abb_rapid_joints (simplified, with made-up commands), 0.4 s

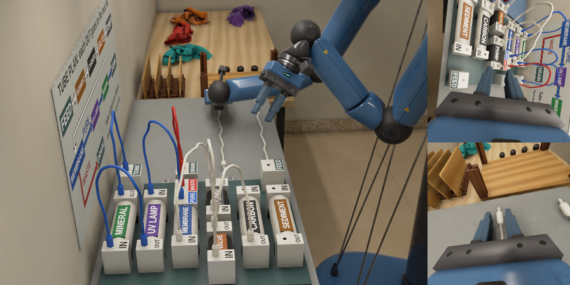R joints 10 19 64 -60 -86 -84, 508 -486 24, -14 -85 -50, -99 17 0, 29. L joints -32 13 126 -41 -110 -87, 513 109 248, 58 37 -73, 81 -18 56, 29. Torso joints 726. Base. Camera 859 1308 848, -16 -86 -48, -98 20 -3
T_ROB_R: MoveAbsJ [9.8,19.4,64.1,-60.2,-86.5,-84.3], v10, fine, tool0;
T_ROB_R: g_MoveTo 29.2;
T_ROB_L: MoveAbsJ [-31.8,13.2,125.8,-41.2,-110.3,-86.8], v10, fine, tool0;
T_ROB_L: g_MoveTo 29.4;
Set_torso [725.8];
Set_base [0.0,0.0,0.0];

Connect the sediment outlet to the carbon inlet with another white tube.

T_ROB_R: MoveAbsJ [10.4,19.7,62.6,-60.2,-85.3,-83.7], v20, fine, tool0;
T_ROB_L: MoveAbsJ [-31.8,13.3,125.7,-41.2,-110.3,-86.8], v10, fine, tool0;
T_ROB_L: g_MoveTo 30.0;
Set_base [0.1,-0.1,0.0];
